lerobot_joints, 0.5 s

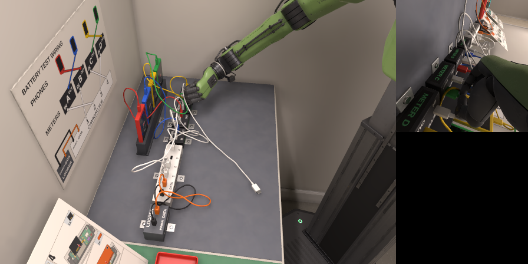R joints -25 47 50 47 -30, 315 -574 62, 74 -51 -43, 56 83 -2, 0, tips 17 37 106, 19 53 108, 7 43 72, -10 40 63. Torso joints 876. Base. Camera 704 236 824, -33 -60 -73, -87 49 0
{"j1.pos": -25.3, "j2.pos": 46.5, "j3.pos": 50.2, "j4.pos": 46.7, "j5.pos": -30.5, "grip.pos": 0, "thumb_x.pos": 17.4, "thumb_y.pos": 37.2, "thumb_z.pos": 106.2, "index_x.pos": 19.0, "index_y.pos": 52.6, "index_z.pos": 108.1, "middle_x.pos": 6.5, "middle_y.pos": 43.3, "middle_z.pos": 71.5, "ring_x.pos": -10.0, "ring_y.pos": 40.3, "ring_z.pos": 63.3, "t1.pos": 875.9, "forward.pos": 0.0, "left.pos": 0.0, "turn_left.pos": 0.0}

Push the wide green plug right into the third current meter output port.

{"j1.pos": -24.2, "j2.pos": 45.7, "j3.pos": 48.7, "j4.pos": 47.2, "j5.pos": -31.2, "grip.pos": 0, "thumb_x.pos": 18.4, "thumb_y.pos": 48.8, "thumb_z.pos": 100.0, "index_x.pos": 21.3, "index_y.pos": 42.4, "index_z.pos": 101.3, "middle_x.pos": 6.6, "middle_y.pos": 43.4, "middle_z.pos": 66.8, "ring_x.pos": -10.0, "ring_y.pos": 40.3, "ring_z.pos": 58.6, "t1.pos": 875.7, "forward.pos": -0.1, "left.pos": 0.0, "turn_left.pos": 0.0}
